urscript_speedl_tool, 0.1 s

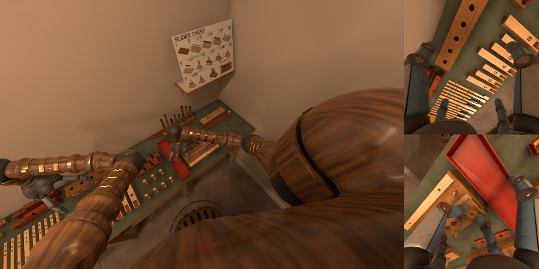R -129 874 429, 7 100 5, -65 1 76, 19, tips 0 -21 179, 115 0 177, 7 17 177, -116 0 177. L -704 735 151, 0 100 0, 91 0 42, 195, tips 0 110 179, 110 0 179, 0 -110 179, -110 0 179. Base. Head -25 56. Camera 1716, 0 83 55, 100 0 0

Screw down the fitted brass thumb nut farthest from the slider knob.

speedl(in_tool([0.000, 0.000, 0.000, 0.02, 0.00, 0.26]), a=5) # right
rq_move(251) # right
set_thumb([0.000, 0.000, 0.000]) # right
set_index([0.000, 0.000, 0.000]) # right
set_middle([0.000, 0.000, 0.000]) # right
set_ring([0.000, 0.000, 0.000]) # right
speedl(in_tool([0.000, 0.000, 0.000, 0.00, 0.00, 0.00]), a=5) # left
rq_move(0) # left
set_thumb([0.000, 0.000, 0.000]) # left
set_index([0.000, 0.000, 0.000]) # left
set_middle([0.000, 0.000, 0.000]) # left
set_ring([0.000, 0.000, 0.000]) # left
set_base([0.000, 0.000, 0.00])
set_head([0.00, 0.00])
